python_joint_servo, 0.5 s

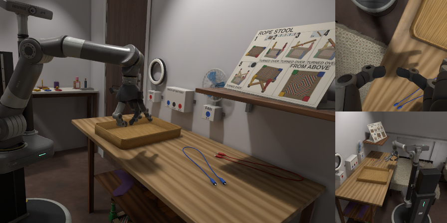R joints -16 21 9 74 -35 102 -97, 591 215 164, 0 0 -100, 0 100 0, 22, tips 0 -24 158, 30 122 160, 0 21 160, -30 122 160. Torso joints 468. Base. Camera 1180 -508 439, -48 85 -22, 86 50 8
arm.servo_j([-0.273, 0.375, 0.157, 1.298, -0.608, 1.776, -1.698])
arm.gripper.move(0.022)
arm.move_thumb(0.000, -0.024, 0.158)
arm.move_index(0.030, 0.122, 0.160)
arm.move_middle(0.000, 0.021, 0.160)
arm.move_ring(-0.030, 0.122, 0.160)
torso.move(0.468)
base.move(0.000, 0.000, 0.000)

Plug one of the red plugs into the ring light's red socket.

arm.servo_j([-0.275, 0.374, 0.157, 1.298, -0.609, 1.777, -1.696])
arm.gripper.move(0.021)
arm.move_index(0.030, 0.126, 0.156)
arm.move_middle(0.000, 0.022, 0.160)
arm.move_ring(-0.030, 0.126, 0.156)
base.move(0.115, 0.017, 0.300)
